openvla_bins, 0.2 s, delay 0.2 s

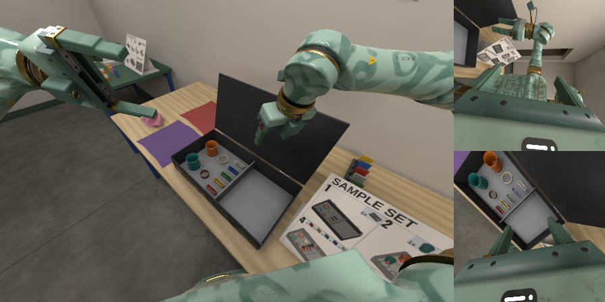R 124 -36 422, -7 47 88, 96 -22 19, 72. L -149 -102 249, 98 22 1, 10 -41 -91, 110. Base. Head -12 48. Camera 610, 0 -67 -74

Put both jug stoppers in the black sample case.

128 128 128 128 128 128 167 125 155 154 127 75 159 255 128 128 128 128 128
